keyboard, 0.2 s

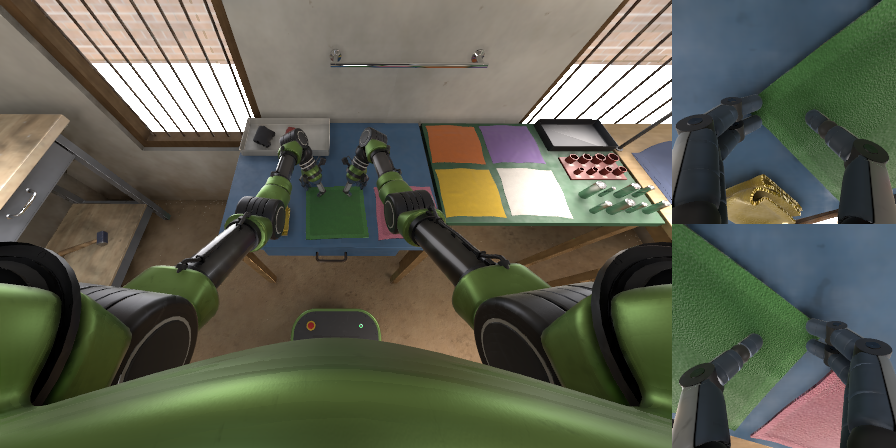R 81 790 563, 2 100 2, 74 -3 67, 44, tips 0 -31 145, 12 30 147, -12 30 147. L -96 789 559, -3 100 2, 77 3 -64, 44, tips 0 31 145, 12 -30 146, -12 -30 147. Base. Head 0 63. Camera 1575, 0 89 45, 100 0 0

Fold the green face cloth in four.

R> a1 f4 s1 x1 L> a1 f4 s1
